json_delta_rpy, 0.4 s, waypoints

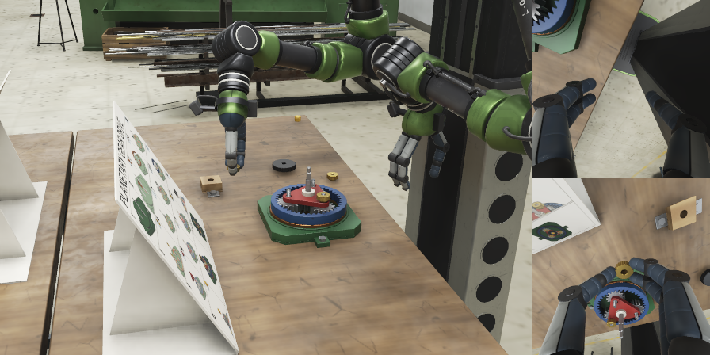R 358 -105 113, 1 -1 -100, -39 -92 1, 17, tips 0 -15 145, 12 19 146, -12 19 147. L 39 64 112, 0 0 -100, -97 -24 0, 70, tips 0 44 146, 12 -42 147, -12 -44 146. Base. Camera 708 1060 622, -31 -86 -41, -94 34 0

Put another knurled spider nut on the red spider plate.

{"right": {"position": {"x": -74.1, "y": 60.1, "z": -9.5}, "rotation": {"roll": 0.5, "pitch": 0.2, "yaw": 34.1}, "grip": 0.02, "thumb": {"thumb_x": 0.0, "thumb_y": 10.7, "thumb_z": -3.9}, "index": {"index_x": 0.0, "index_y": -7.3, "index_z": -1.8}, "middle": {"middle_x": 0.0, "middle_y": -9.9, "middle_z": -2.9}}, "left": {"position": {"x": -0.2, "y": 0.3, "z": -0.3}, "rotation": {"roll": 0.0, "pitch": 0.2, "yaw": 0.0}, "grip": 0.56, "thumb": {"thumb_x": 0.0, "thumb_y": -0.3, "thumb_z": 0.1}, "index": {"index_x": 0.0, "index_y": -0.9, "index_z": 0.0}, "middle": {"middle_x": 0.0, "middle_y": -0.5, "middle_z": 0.1}}, "base": {"forward": 0.0, "left": -0.2, "turn_left": 0.0}}
